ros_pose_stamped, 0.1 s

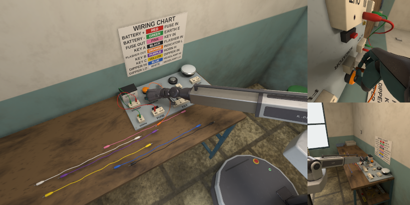R 789 570 55, 87 4 -50, -7 100 -4, 0, tips 16 37 105, 20 56 103, 7 33 70, -8 28 64, -17 31 56. Base. Camera 80 807 841, 61 -23 -76, -39 -92 -3
pose: {position: {x: 0.7895, y: 0.5704, z: 0.0551}, orientation: {x: -0.039, y: 0.865, z: 0.001, w: 0.501}}
gripper: {position: 0.0000}
thumb: {thumb_x: 0.0160, thumb_y: 0.0370, thumb_z: 0.1046}
index: {index_x: 0.0199, index_y: 0.0560, index_z: 0.1032}
middle: {middle_x: 0.0070, middle_y: 0.0327, middle_z: 0.0704}
ring: {ring_x: -0.0077, ring_y: 0.0284, ring_z: 0.0638}
little: {little_x: -0.0170, little_y: 0.0307, little_z: 0.0565}
base: {forward: 0.0000, left: 0.0000, turn_left: 0.000}

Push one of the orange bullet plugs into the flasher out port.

pose: {position: {x: 0.7898, y: 0.5696, z: 0.0534}, orientation: {x: -0.039, y: 0.865, z: 0.001, w: 0.501}}
thumb: {thumb_x: 0.0191, thumb_y: 0.0501, thumb_z: 0.0964}
index: {index_x: 0.0227, index_y: 0.0430, index_z: 0.0931}
middle: {middle_x: 0.0069, middle_y: 0.0327, middle_z: 0.0702}
ring: {ring_x: -0.0081, ring_y: 0.0286, ring_z: 0.0633}
little: {little_x: -0.0165, little_y: 0.0308, little_z: 0.0577}
base: {forward: 0.0000, left: -0.0001, turn_left: 0.000}
